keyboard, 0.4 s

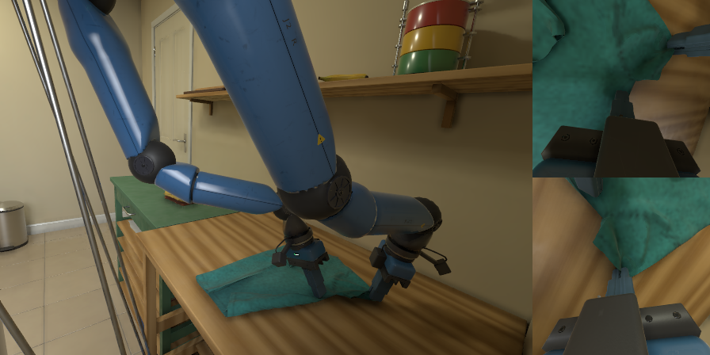R 295 372 526, -16 97 18, 15 -15 98, 2. L 159 378 532, 43 89 -12, 54 -36 -76, 0. Base. Camera 397, 2 21 98, 100 -8 0

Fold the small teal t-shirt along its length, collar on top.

R> x2 L> a9 r22 w1 i1 e1 j2
